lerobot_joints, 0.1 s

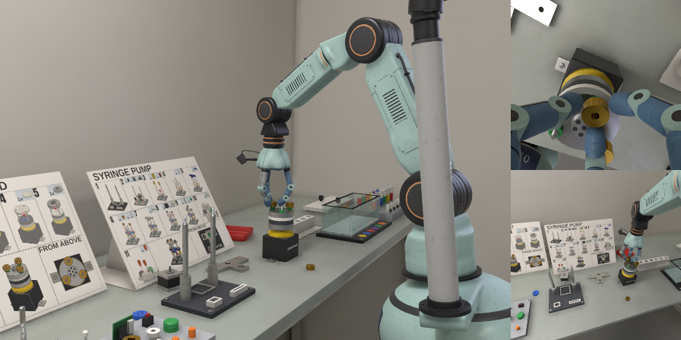R joints 13 13 104 2 56 83, 439 -100 1060, 0 0 -100, -12 -99 0, 26, tips 0 -21 147, 18 10 146, -19 10 146. Torso joints 290. Base. Camera -259 1156 1340, 51 -85 -13, -86 -52 1
{"j1.pos": 12.9, "j2.pos": 13.4, "j3.pos": 104.3, "j4.pos": 1.9, "j5.pos": 55.7, "j6.pos": 82.9, "grip.pos": 18, "thumb_x.pos": 0.0, "thumb_y.pos": -20.9, "thumb_z.pos": 147.1, "index_x.pos": 18.2, "index_y.pos": 10.3, "index_z.pos": 146.3, "middle_x.pos": -18.7, "middle_y.pos": 10.2, "middle_z.pos": 146.3, "t1.pos": 289.7, "forward.pos": 0.0, "left.pos": 0.0, "turn_left.pos": 0.0}

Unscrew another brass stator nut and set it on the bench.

{"j1.pos": 13.0, "j2.pos": 13.3, "j3.pos": 104.4, "j4.pos": 2.0, "j5.pos": 55.7, "j6.pos": 111.8, "grip.pos": 19, "thumb_x.pos": 0.0, "thumb_y.pos": -21.0, "thumb_z.pos": 147.1, "index_x.pos": 18.4, "index_y.pos": 10.3, "index_z.pos": 146.3, "middle_x.pos": -18.8, "middle_y.pos": 10.3, "middle_z.pos": 146.3, "t1.pos": 289.7, "forward.pos": -0.1, "left.pos": 0.1, "turn_left.pos": 0.0}
